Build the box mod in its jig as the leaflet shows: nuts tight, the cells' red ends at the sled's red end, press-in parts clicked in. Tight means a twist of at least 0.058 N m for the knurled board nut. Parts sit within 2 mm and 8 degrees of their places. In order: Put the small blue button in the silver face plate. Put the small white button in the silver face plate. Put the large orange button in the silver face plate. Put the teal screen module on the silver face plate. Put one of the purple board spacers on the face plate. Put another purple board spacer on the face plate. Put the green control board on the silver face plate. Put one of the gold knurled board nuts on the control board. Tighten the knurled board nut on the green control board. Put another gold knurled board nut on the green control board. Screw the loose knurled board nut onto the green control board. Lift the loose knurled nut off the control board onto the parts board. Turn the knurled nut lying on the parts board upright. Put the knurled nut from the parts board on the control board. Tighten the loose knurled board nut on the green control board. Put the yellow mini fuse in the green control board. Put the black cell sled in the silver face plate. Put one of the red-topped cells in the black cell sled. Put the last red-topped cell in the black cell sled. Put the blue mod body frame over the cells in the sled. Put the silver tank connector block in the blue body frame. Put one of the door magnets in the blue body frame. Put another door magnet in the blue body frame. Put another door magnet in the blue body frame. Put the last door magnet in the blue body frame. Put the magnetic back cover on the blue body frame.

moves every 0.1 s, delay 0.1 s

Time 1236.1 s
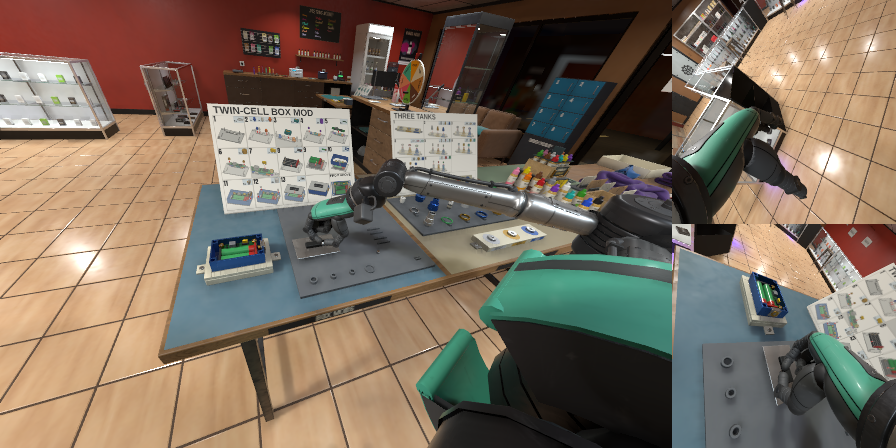C537 R495584345495600501406495533000t518536606i519554608m506545563r490542556l478542551e599536307 L366523245500600499595500469096t515512623i521394624m504394625r487393622l472396602e390525169 E460530

R446492495500496501500
R446493495501496501500e458494533
R446494495501496500500
R446494496501496500500
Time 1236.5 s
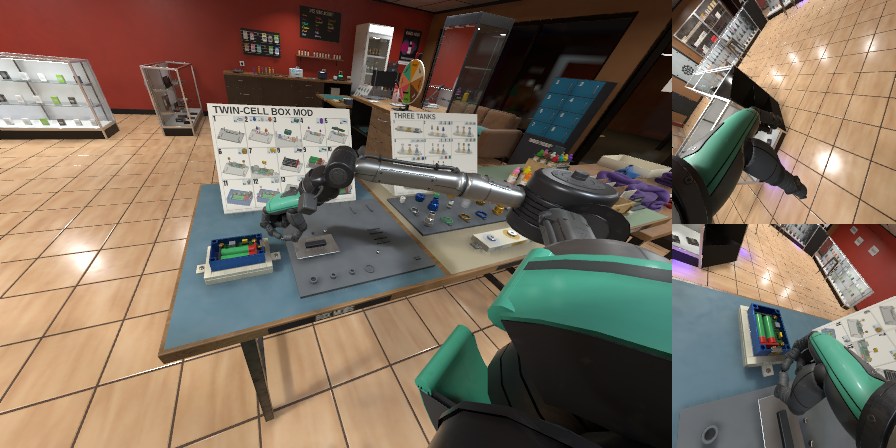C537 R472581342495600501404495527000t518536606i519554608m506545563r490542556l478542551e581534321 L366523245500600499595500469096t515512623i521394624m504394625r487393622l472396602e390526169 E460530

R446496495500496501500
R447497495500496501500
R453499496501496501500
R460501497501496501500
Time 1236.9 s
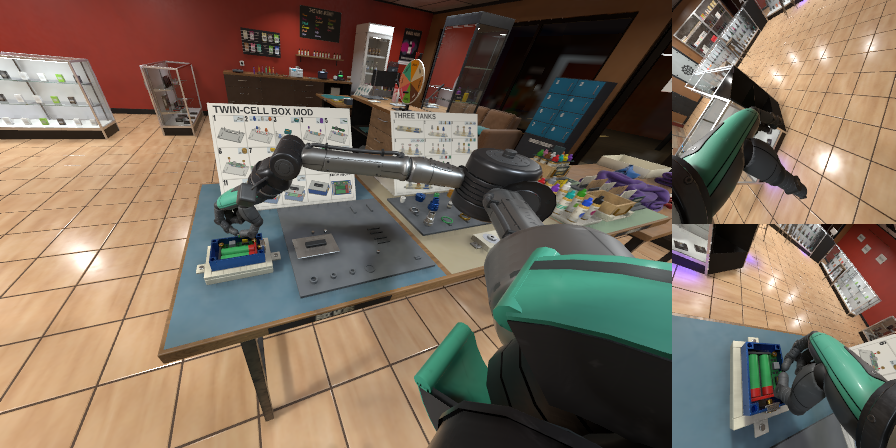C537 R453580340495600500403495522000t518536606i519554608m506545563r490542556l478542551e566533328 L366523245500600499595500469096t515512623i521394624m504394625r487393622l472396602e390525169 E460530

R472504498501496501500
R482506499500497501500
R492504500
hold
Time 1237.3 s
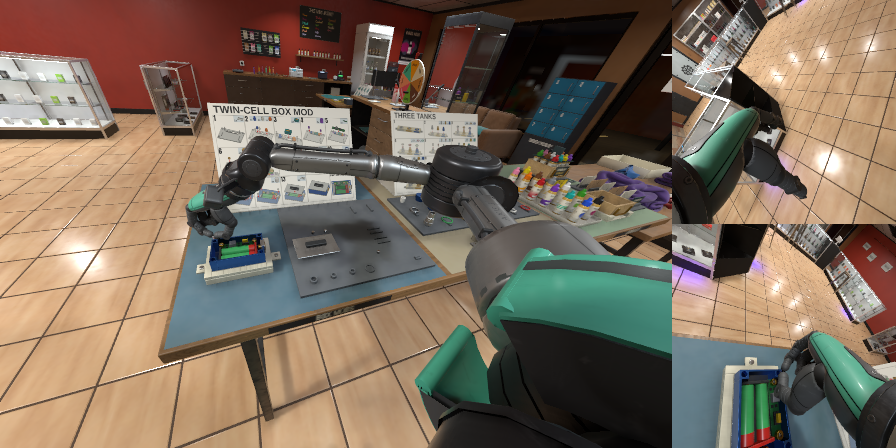C537 R442582340495600500402495518000t518536606i519554608m506545563r490542556l478542551e553534330 L366523245500600499595500469096t515512623i521394624m504394625r487393622l472396602e390525169 E460530

hold
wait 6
R500500500
R500501500
R500502499
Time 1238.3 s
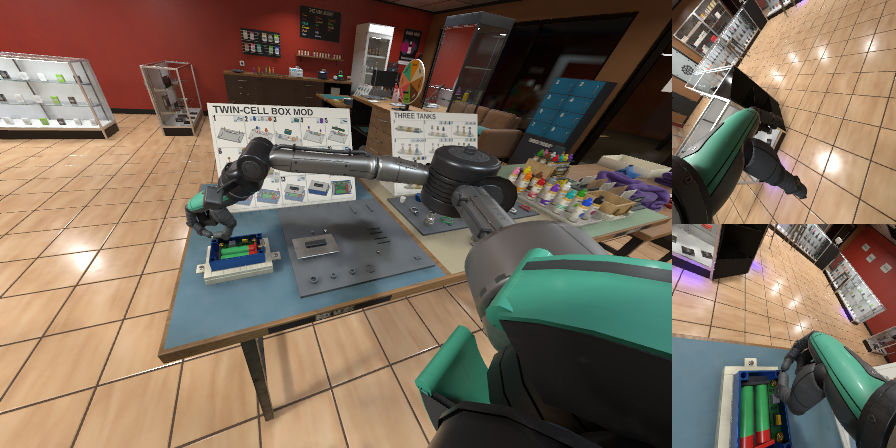C537 R442582340494600500402494518000t518536606i519554608m506545563r490542556l478542551e553534330 L366523245500600499595500469096t515512623i521394624m504394625r487393622l472396602e390525169 E460530

R500503499
R500503500
R500502500e499497500
R500501500
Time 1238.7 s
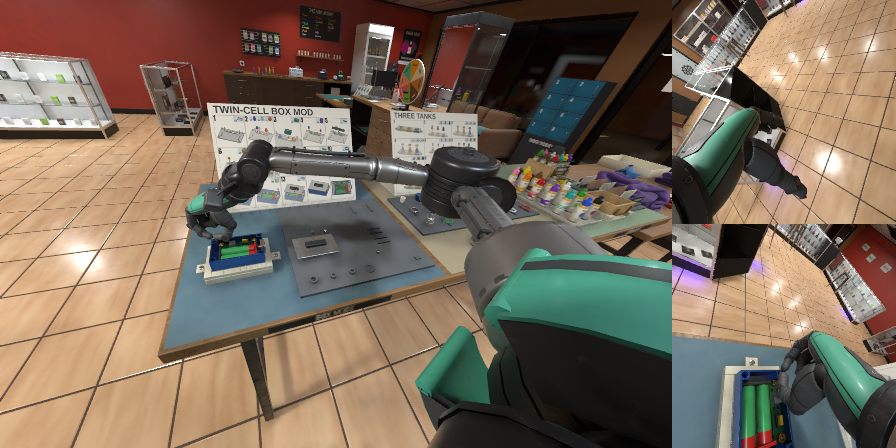C537 R442583340494600500402494518000t518536606i519554608m506545563r490542556l478542551e553534330 L366523245500600499595500469096t515512623i521394624m504394625r487393622l472396602e390525169 E460530

R500501500
R500502500
R500502500
R500502500
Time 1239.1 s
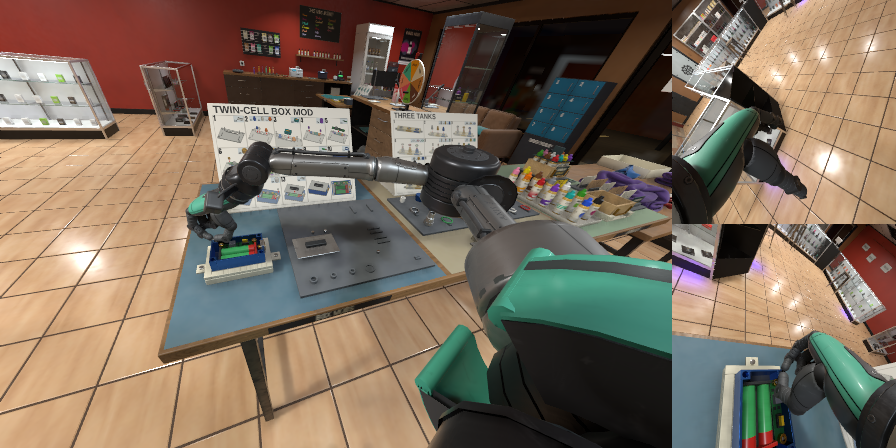C537 R441584340494600500402494518000t518536606i519554608m506545563r490542556l478542551e552534330 L366523245500600499595500469096t515512623i521394624m504394625r487393622l472396602e390525169 E460530

R500502500
R500502499
R501503499
hold
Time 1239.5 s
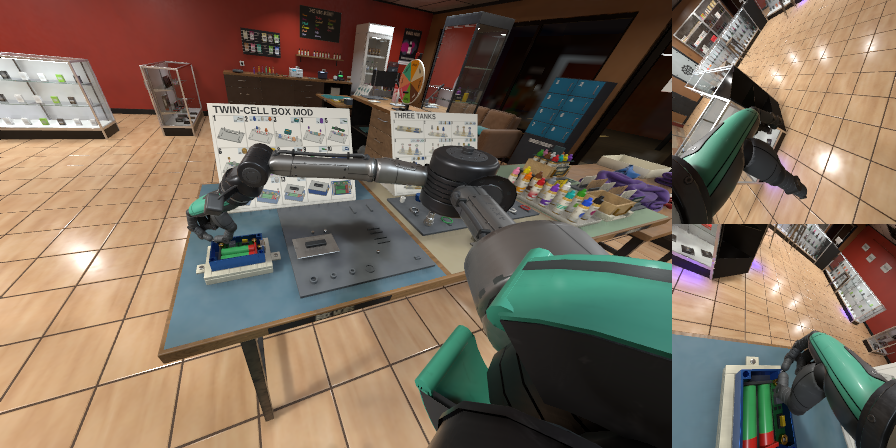C537 R441585340494600501402494518000t518536606i519554608m506545563r490542556l478542551e552534330 L366523245500600499595500469096t515512623i521394624m504394625r487393622l472396602e390525169 E460530

R500500500
hold
hold
hold
hold
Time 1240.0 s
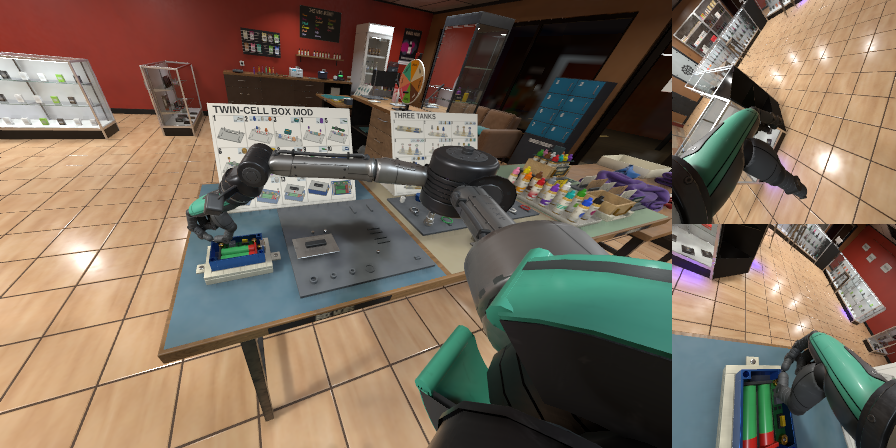C537 R441585340494600500402494518000t518536606i519554608m506545563r490542556l478542551e552534330 L366523245500600499595500469096t515512623i521394624m504394625r487393622l472396602e390525169 E460530

hold
Rt501504499i501496498
Rt500501500i500499500
Rt500499500i500501500
Rt500498500i500502500
Rt500497500i500503500
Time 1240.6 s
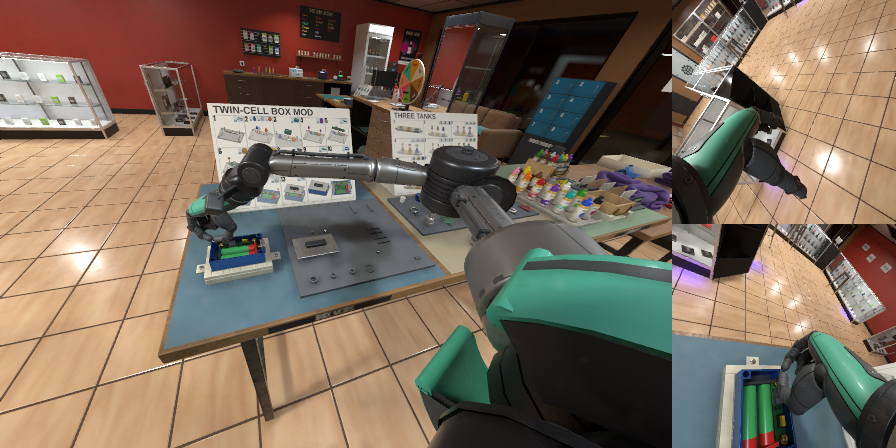C537 R441585340494600500402494518000t518536606i519555608m506545563r490542556l478542551e552534330 L366523245500600499595500469096t515512623i521394624m504394625r487393622l472396602e390525169 E460530

Rt500496500i499503500
Rt500496500i499503500
hold
Ri500501500
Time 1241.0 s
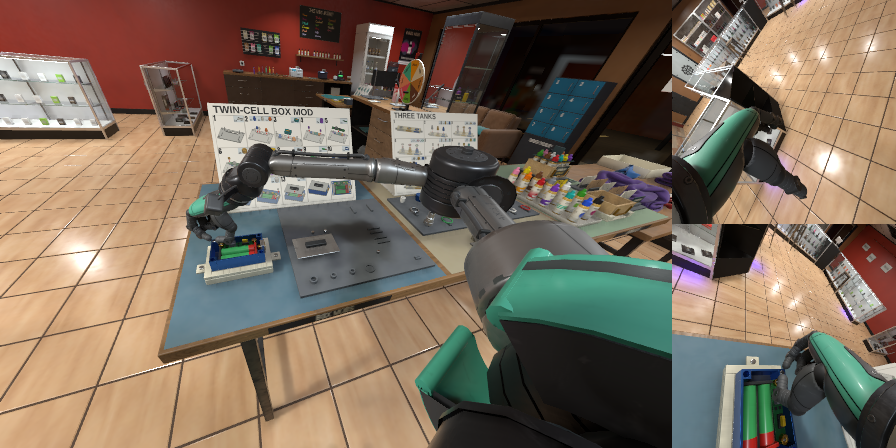C537 R441585340494600500402494518005t518532606i518558608m506545563r490542556l478542551e552534330 L366523245500600499595500469096t515512623i521394624m504394625r487393622l472396602e390525169 E460530

Rt500501500i500502500m500499504r500500503l500499503
Rt500502501i500502500m500498507r500499503
Rm500499507r501497504l501498506
Rm500500505r501497503
R500499500r500499503
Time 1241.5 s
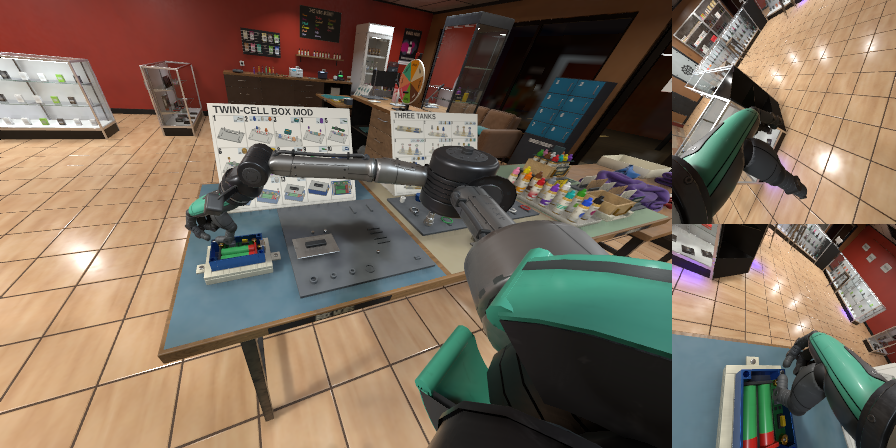C537 R441585340494600500402494518004t518533606i518560608m506543569r490541559l478540554e552534330 L366523245500600499595500469096t515512623i521394624m504394625r487393622l472396602e390525169 E460530

R500496500t500501500
R499494500
R494495499m500500501r500500502l500500501
R490499499m500500502r500500502l500500502
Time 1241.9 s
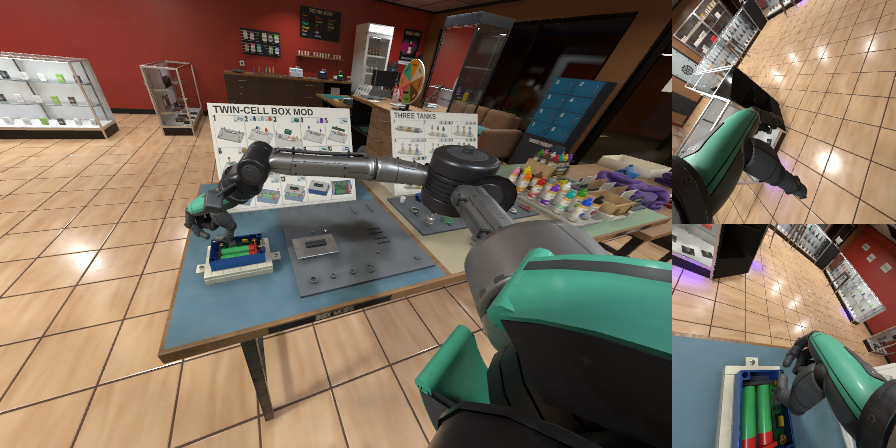C537 R441583340494600500402494518004t518533606i518561608m506543571r490540562l479539557e552534330 L366523245500600499595500469096t515512623i521394624m504394625r487393622l472396602e390525169 E460530

R493503499t500499500m500500502r500500502
R497504500m500500502r500500502
R500505500
R501505500r500501502
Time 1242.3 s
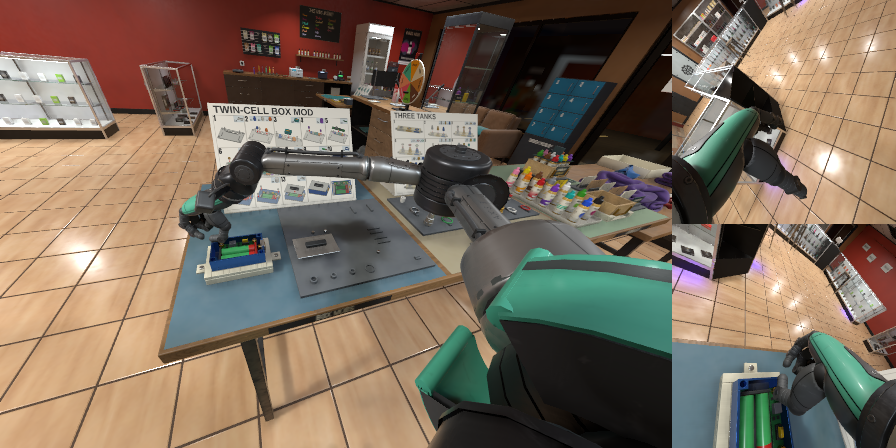C537 R439584339494600500402494518004t518533606i518561608m506543574r490540564l478539559e550534331 L366523245500600499595500469096t515512623i521394624m504394625r487393622l472396602e390525169 E460530

hold
Rt500500501
hold
Rt500499502
R500502500
R500499500
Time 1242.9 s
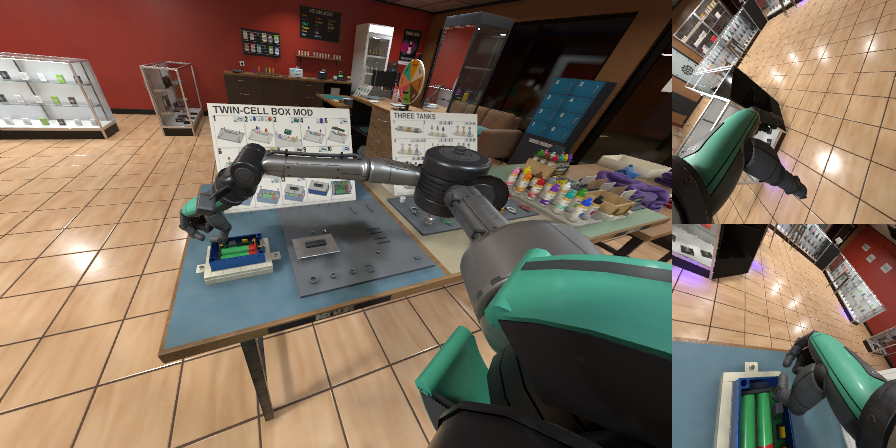C537 R438585339494600501402494518003t518534606i518561608m506543574r490540566l478539559e550534331 L366523245500600499595500469096t515512623i521394624m504394625r487393622l472396602e390525169 E460530

R504496500t499496502i499502500
R514493502
R527491504t500498500
R542492505
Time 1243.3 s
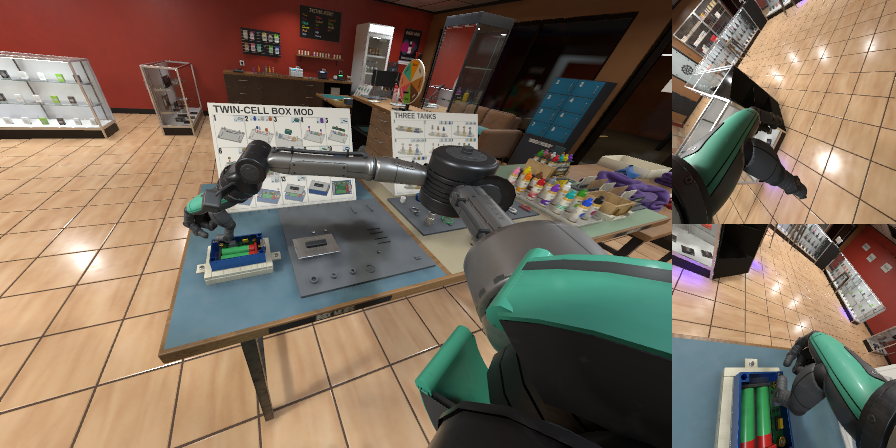C537 R444582340494600501402494518008t517530608i518562608m506543574r490540566l478539559e555534330 L366523245500600499595500469096t515512623i521394624m504394625r487393622l472396602e390525169 E460530

R552495506
R557498507t500501499
R557500507
R557501507
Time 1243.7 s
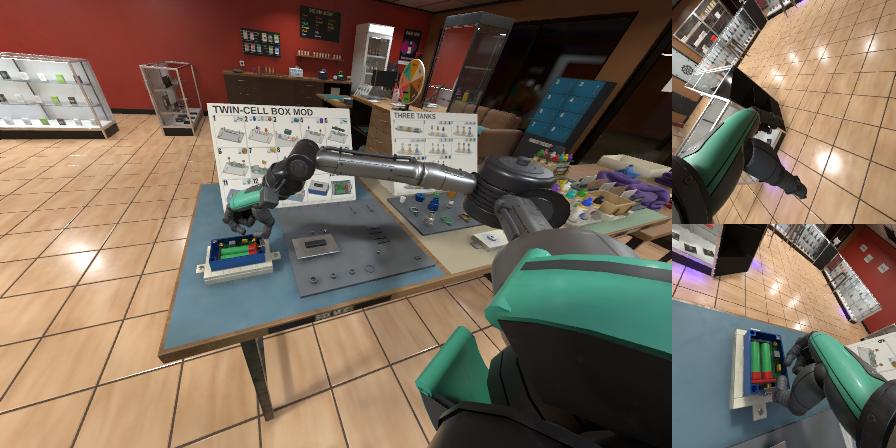C537 R466581343493600501402493518007t517531607i518563608m506543574r490540566l478539559e576535324 L366523245500600499595500469096t515512623i521394624m504394625r487393622l472396602e390525169 E460530

R556502507
R557502507
R557503506
R557504507
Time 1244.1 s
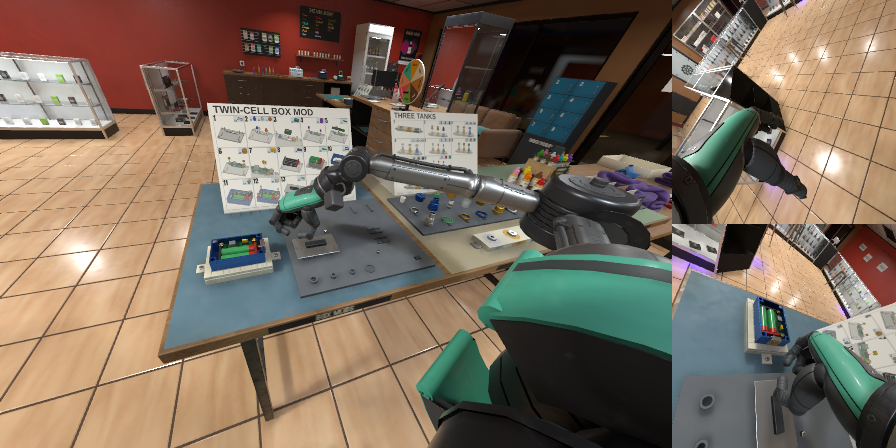C537 R490582346494600501402493518007t517531606i518563608m506543574r490540566l478539559e595536311 L366523245500600499595500469096t515512623i521394624m504394625r487393622l472396602e390525169 E460530

R556505507
R556506507e529504465
R556506507e524506466
R556507507e521506466
